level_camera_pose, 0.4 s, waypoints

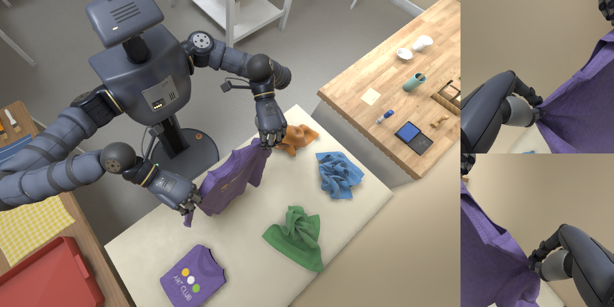R -83 606 120, 34 93 -16, 83 -37 -41, 0, tips 16 39 125, 21 50 126, 7 50 126, -12 47 122, -28 49 109. L 116 607 281, 9 93 -37, -23 38 90, 0, tips 15 -39 125, 21 -49 125, 8 -50 127, -12 -47 121, -28 -49 109. Base. Camera 1839, 2 92 38, 100 -2 0
R479652280534593484583463459000t500500500i500500500m500500500r500500500l500500500 L529652320509593463477538590000t500500500i500500500m500500500r500500500l500500500 B500500500

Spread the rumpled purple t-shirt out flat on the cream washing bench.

R479652280534593484584462460000t504537480i497477489m497488493 L529652320509593463478538590000t506461479i497521489m497513493
